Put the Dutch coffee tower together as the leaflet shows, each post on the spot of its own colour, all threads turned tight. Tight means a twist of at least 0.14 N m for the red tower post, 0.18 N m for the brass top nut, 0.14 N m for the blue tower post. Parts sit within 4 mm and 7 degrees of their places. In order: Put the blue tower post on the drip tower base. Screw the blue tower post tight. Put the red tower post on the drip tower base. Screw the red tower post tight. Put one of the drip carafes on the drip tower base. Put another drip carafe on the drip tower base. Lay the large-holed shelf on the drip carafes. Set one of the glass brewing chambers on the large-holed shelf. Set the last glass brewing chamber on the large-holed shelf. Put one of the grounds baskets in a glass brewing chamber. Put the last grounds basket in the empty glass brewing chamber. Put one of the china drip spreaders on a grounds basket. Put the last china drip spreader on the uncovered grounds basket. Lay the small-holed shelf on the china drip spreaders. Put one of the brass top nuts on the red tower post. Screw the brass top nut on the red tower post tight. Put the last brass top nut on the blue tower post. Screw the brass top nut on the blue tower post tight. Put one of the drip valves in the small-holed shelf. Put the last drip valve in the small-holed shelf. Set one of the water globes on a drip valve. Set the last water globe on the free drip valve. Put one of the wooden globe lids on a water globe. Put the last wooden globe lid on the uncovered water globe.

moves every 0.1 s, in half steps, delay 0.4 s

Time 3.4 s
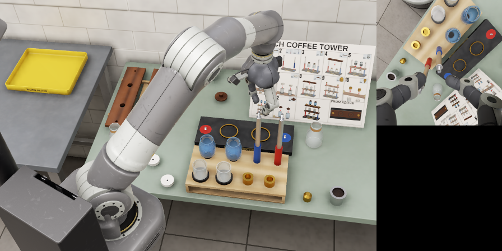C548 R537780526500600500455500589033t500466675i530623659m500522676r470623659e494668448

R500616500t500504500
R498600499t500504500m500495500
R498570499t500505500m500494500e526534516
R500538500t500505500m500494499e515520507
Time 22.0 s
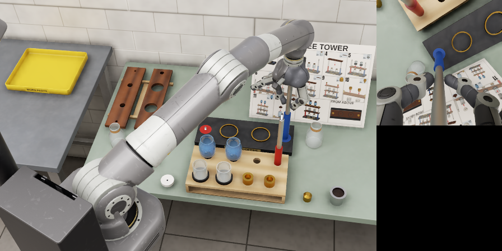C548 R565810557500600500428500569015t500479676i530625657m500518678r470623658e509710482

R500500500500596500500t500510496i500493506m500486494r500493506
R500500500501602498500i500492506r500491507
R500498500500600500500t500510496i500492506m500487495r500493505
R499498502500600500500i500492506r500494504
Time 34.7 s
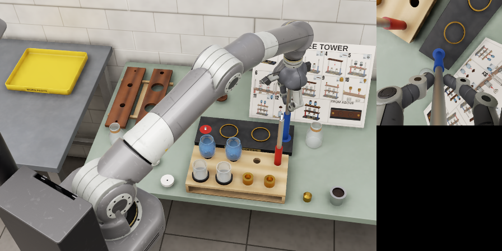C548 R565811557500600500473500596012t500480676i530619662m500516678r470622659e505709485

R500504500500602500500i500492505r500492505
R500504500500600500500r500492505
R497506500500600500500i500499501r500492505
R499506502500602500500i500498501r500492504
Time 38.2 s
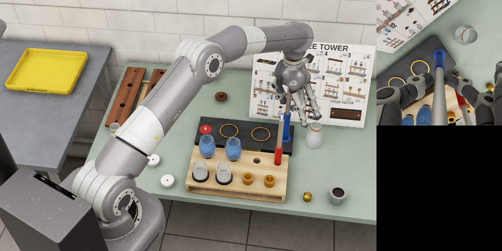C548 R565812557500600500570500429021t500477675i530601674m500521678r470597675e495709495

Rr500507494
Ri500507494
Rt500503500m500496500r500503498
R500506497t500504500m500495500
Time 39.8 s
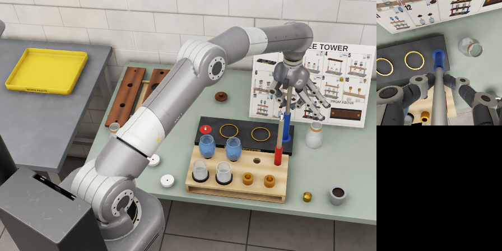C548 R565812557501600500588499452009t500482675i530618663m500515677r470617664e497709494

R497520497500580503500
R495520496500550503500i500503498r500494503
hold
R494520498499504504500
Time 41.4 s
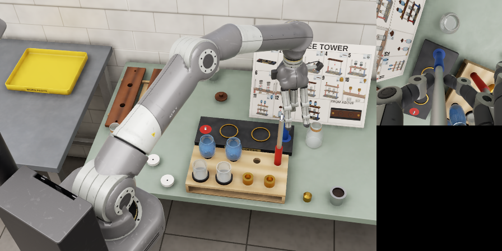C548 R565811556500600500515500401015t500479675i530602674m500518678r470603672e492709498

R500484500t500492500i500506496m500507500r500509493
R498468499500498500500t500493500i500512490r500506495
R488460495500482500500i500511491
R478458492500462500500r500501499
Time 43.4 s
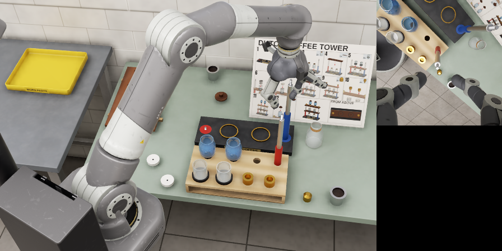C548 R554774524500600501585499553042t500466676i530624658m500531678r470622659e484668464

R500500500
hold
R500504500t500504500m500496500r500502498
R500522500t500505500m500495500
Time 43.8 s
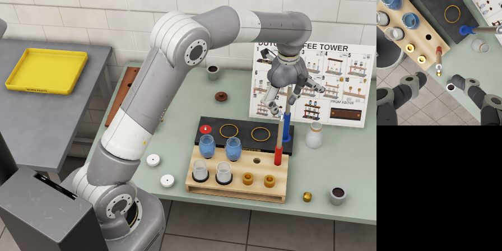C548 R555779523500600500583500556042t500466676i530624658m500531678r470622659e486669464

R498546499
R498580499t500505500m500495500
R499608502t500505500m500495500
R500622500m500495500
R500616500t500504500m500495500
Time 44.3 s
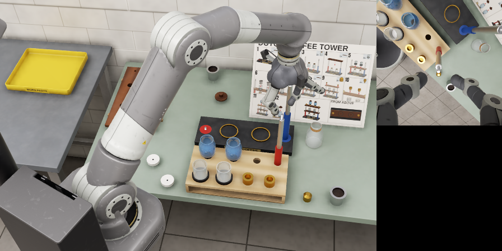C548 R554781523500600500583500556037t500468676i530624658m500529678r470622660e487669464

R498590499t500504500m500495500
R498560499t500504500m500495500
R500528500t500504500m500495500
Rt500504500m500495500
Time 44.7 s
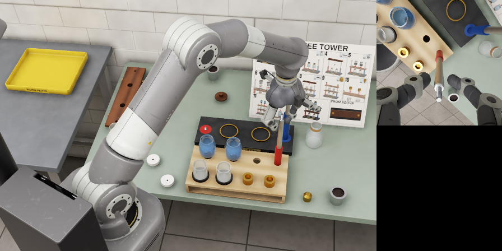C548 R554802523499600500583501556026t500474676i530624658m500523678r470621660e493677470

Rt500504500m500495500
Rt500504500m500499500
Rt500504498m500493497
Rt500512495i500497503m500481491r500499500
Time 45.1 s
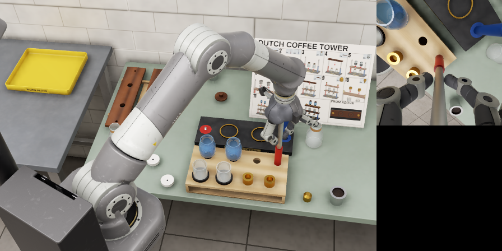C548 R554816523500600500583500556017t500478676i530624658m500518678r470621660e497684473

Rt500519491i500493506m500469484r500496503
Rt500521490i500490508m500467482r500493506
R498500499r500494505
R498484499i500492506m500468483r500495503
R500462500i500492505r500496503
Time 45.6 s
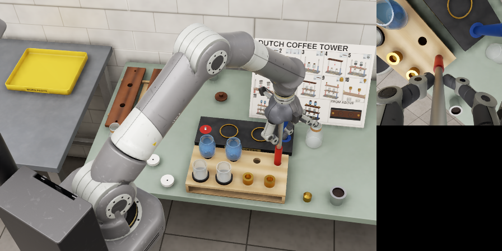C548 R554816523500600500583500556010t500481675i530623659m500515678r470619662e497684473

R500436500i500492505r500498502
R500426497i500492505
R492440491499494502500i500492505
R484460482499484502500i500492504r500498501
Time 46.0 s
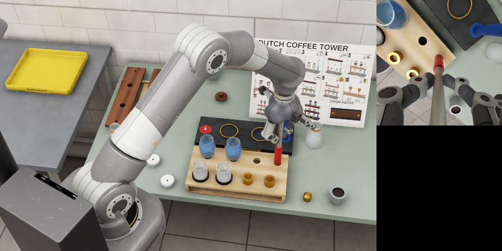C548 R554814523500600501583500556009t500481675i530613667m500514677r470609670e497683473

R471478473499466502500i500495502r500496502
R455488470500446500500
R451492488500430500500i500496502r500496502
R456492513500418500500i500495502r500495502
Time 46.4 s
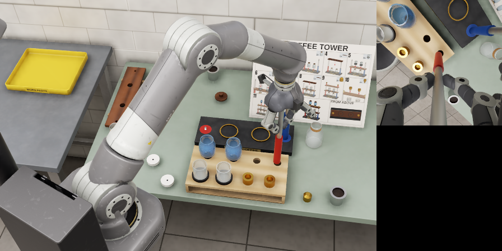C548 R553801522500600500581500559009t500481675i530603673m500514677r470608670e492676469

R462494539499408502500
R467496558499402502500r500495502
R469496568500400500500r500494502
R471496569500400500500
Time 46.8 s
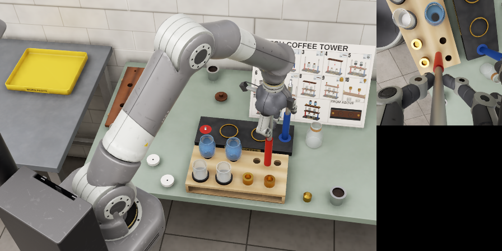C548 R544798518500600501547499588009t500481675i530598675m500514677r470603673e489669462

R469496568500400500500
R463496566500400500500
R454498561500400500500
R447498555503400500500
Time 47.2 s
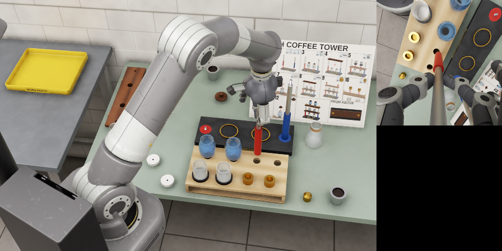C548 R536798531500600500473500596009t500481675i530594676m500514677r470596675e490671463

R441498552503400500500e509514510
R439498548500400500500
R436500546500400500500
R436500546502402501500
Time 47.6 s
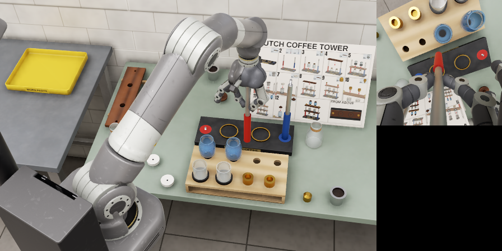C548 R528797545500600499414500550009t500481675i530594676m500514677r470594676e493676468

R439500543502406501500
R447502539500416500500
R460512526500438500500
R475520518502462501500
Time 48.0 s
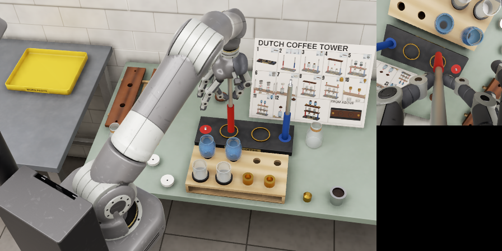C548 R514797556500600500403500476009t500481675i530594676m500514677r470594676e494679471

R489528507502482501500
R499530502
R500520500
hold
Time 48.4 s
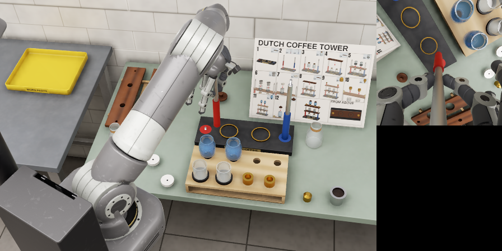C548 R503799563500600500431500428009t500481675i530594676m500514677r470594676e494683476

hold
hold
R488500505
R474502515
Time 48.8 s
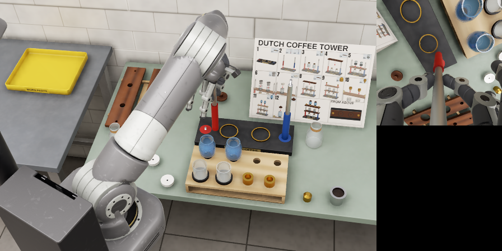C548 R503805564499600500434500424009t500481675i530594676m500514677r470594676e496687478

R462502523
R460502526498500499500
R471508520
R485512508
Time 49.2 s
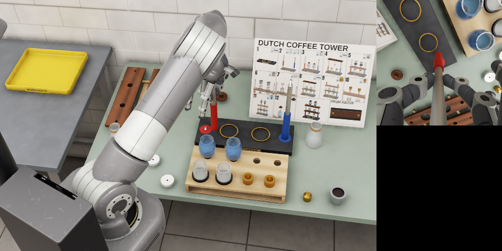C548 R501805565499600500434500425009t500481675i530594676m500514677r470594676e495687479

hold
R501500498
R500498500
hold
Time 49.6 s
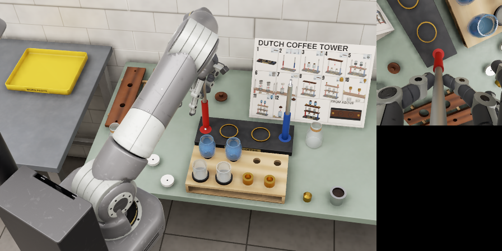C548 R494806570500600499434499425009t500481675i530594676m500514677r470594676e492688484

hold
R499500502
R497502503
R499508502
R500514500
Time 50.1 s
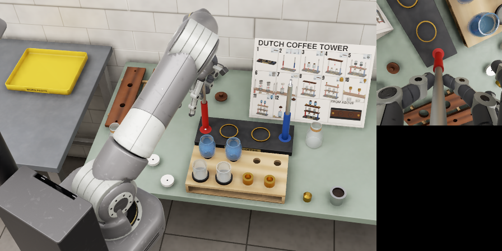C548 R494807570500600500434500425009t500481675i530594676m500514677r470594676e492689484

R500514500
R498512499
R498506499
hold
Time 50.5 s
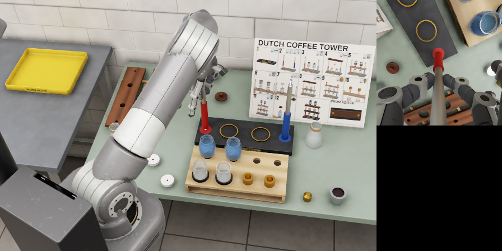C548 R493809570500600500434500425009t500481675i530594676m500514677r470594676e492690485

hold
R500500500501510498500
R500500500501528498500
R499500502500560500500
R500500503500588500500
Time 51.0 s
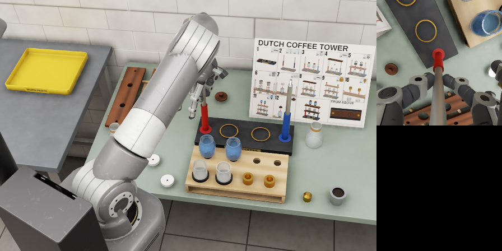C548 R493811570500600500434500425009t500481675i530594676m500514677r470594676e492691486

R502500501501598498500
R500500500501600498500e483490504
R500500500500602500500
R500500500500602500500
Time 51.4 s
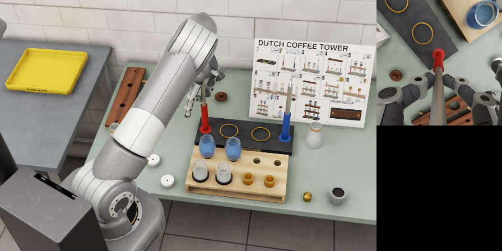C548 R493811570500600499418499443009t500481675i530594676m500514677r470594676e491690486

R500500500501602498500
R500500500501602498500
R501498498500602500500
R501498498498602499500
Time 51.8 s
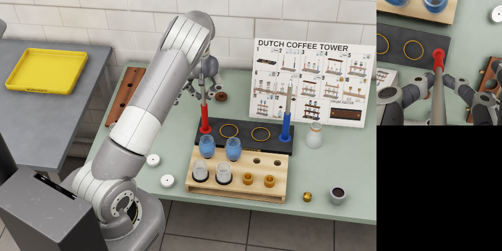C548 R493811570499600500401499516009t500481675i530594676m500514677r470594676e487688488

R500498500498602499500
R498498499500602500500
R500498497500600500500
R498498499498600499500
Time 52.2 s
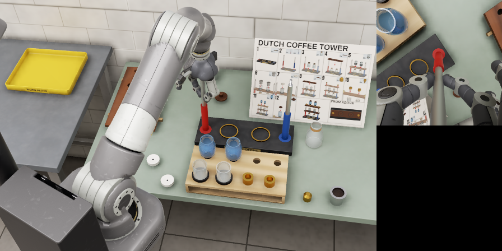C548 R493811571499600500441499581009t500481675i530594676m500514677r470594676e481686490

R498498499498602499500
R498498499500602500500
R498498499500602500500
R497498497499602502500
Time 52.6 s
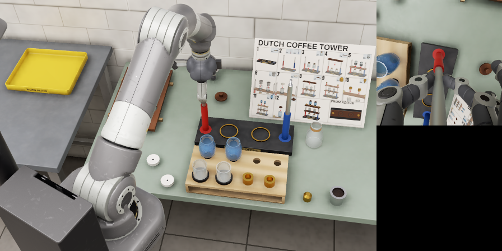C548 R494811571500600501516500599009t500481675i530594676m500514678r470594676e474684492

R497498497499600502500
R497498500500600500500
R497498500500602500500
R497498500499602502500
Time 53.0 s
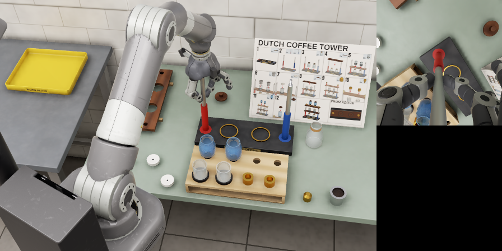C548 R494811571500600501581500559009t500481675i530594676m500514678r470594676e467683495

R497498500499602502500
R497498500500602500500
R496498502500600500500e471506510
R496498502500600500500
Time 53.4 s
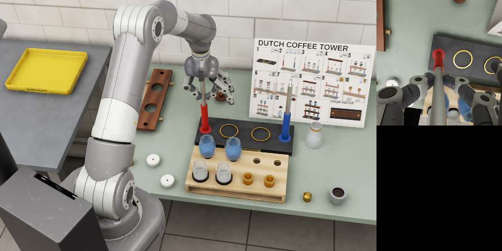C548 R494811570500600500599500485009t500481675i530594676m500514678r470594676e459683498

R496498502502600501500
R496498502502602501500
R497498503500602500500
R497498503500600500500
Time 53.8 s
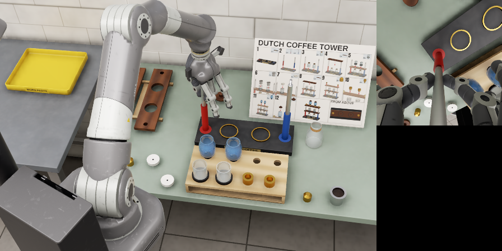C548 R494811570500600500559500419009t500482675i530594676m500514678r470594676e452685501

R499498502502600501500
R499498502502594501500
R499496502500558500500
hold
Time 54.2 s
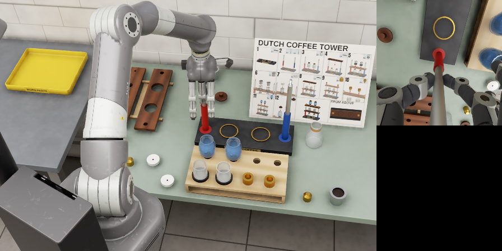C548 R494811570500600500485500401009t500482675i530594676m500514678r470594676e444688504

R499496502501502498500
hold
hold
R500498500500500500500
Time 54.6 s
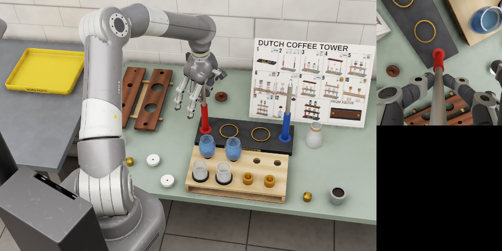C548 R494811570500600500429500430009t500481675i530594676m500514678r470594676e437691507

hold
hold
hold
R500498500500500500500
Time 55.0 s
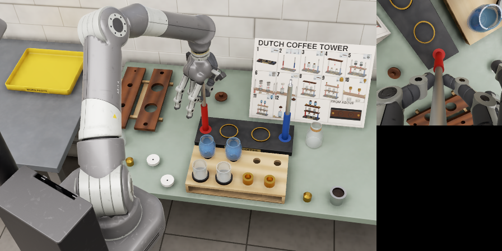C548 R494811570500600500428500431009t500481675i530594676m500514678r470594676e437691507

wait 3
Rt500520491m500469484
R499498502500498500500t500510496m500485493
R499498502502492501500t500499500m500500501
R499498502503480500500t500498500m500501500
R499498502501464498500t500497500m500502500
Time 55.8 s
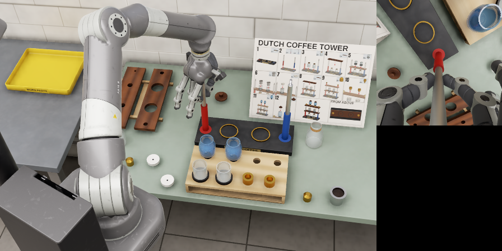C548 R494811570500600499427499431009t500481675i530594676m500514678r470594676e437692507

R500500500500436500500t500496500m500503499
R500502500500410500500t500496500i500504498m500505499r500504498
R503500500500398500500t500498500
R501500498500396500500i500507497r500507497
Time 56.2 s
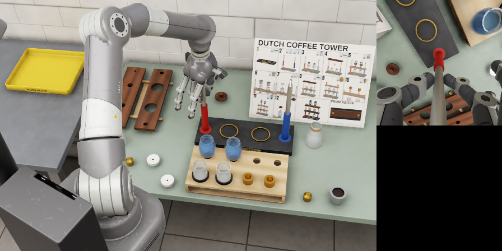C548 R493811570500600500436500423014t500479675i530594676m500517679r470594676e438691506

R500500500500396500500i500516491r500513493
R500500500500396500500i500520488r500520488
R500500500500398500500t500499500i500519488m500501500
R500500500500398500500i500513491r500512492
